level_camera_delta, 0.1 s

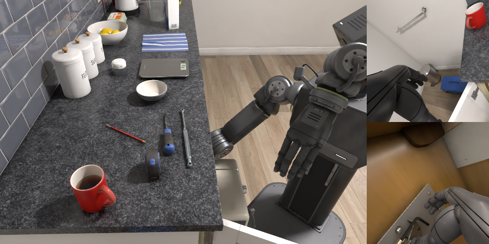R -168 819 430, 25 32 -91, -97 4 -25, 52, tips 13 6 105, 20 73 106, 5 69 105, -8 34 56, -18 33 50. L 221 404 378, 0 100 0, 69 0 72, 81, tips 13 10 103, 18 -89 104, 3 -90 105, -11 -90 102, -24 -88 86. Camera 1133, 0 64 77, 100 0 0

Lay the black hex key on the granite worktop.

R500500499500500500494t500504500i500496500m500499500r500500500l500500500 L500500500500500500500
